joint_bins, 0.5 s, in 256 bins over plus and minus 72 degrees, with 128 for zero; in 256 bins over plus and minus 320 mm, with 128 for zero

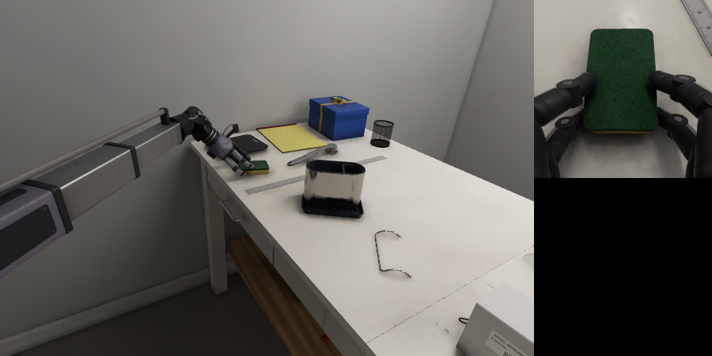R joints 47 186 185 -40 -68 156, 583 -793 887, -18 -68 -71, -96 26 0, 44, tips 18 -30 147, 18 30 146, -18 32 147, -18 -36 148. Torso joints 731. Camera -348 -359 1394, 77 -43 -48, -48 -88 2

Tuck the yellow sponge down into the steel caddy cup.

128 128 128 128 128 128 90 128 128 128 128 128 128 128 127 127 128 130 128 143
